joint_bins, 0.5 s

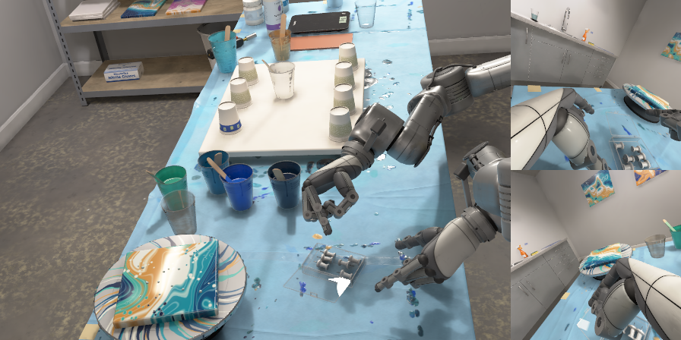R joints 64 22 -59 94 36 -42 103, 693 196 123, -8 85 -53, 99 10 0, 0, tips 23 48 87, 19 51 134, 6 47 81, -11 43 71. L joints 96 57 -105 134 -148 99 19, 582 226 69, 79 -25 -55, -28 -96 3, 68, tips 9 6 134, 16 -109 135, 7 -47 79, -11 -43 70. Torso joints 538. Camera 585 1031 834, 21 -80 -56, -98 -16 -14

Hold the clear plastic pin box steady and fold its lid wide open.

118 162 137 158 146 128 118 0 128 128 128 128 128 128 128 128 128 128 128 128 133 138 129 136 131 127 125 167 128 128 128 128 128 128 128 128 128 128 128 128 128
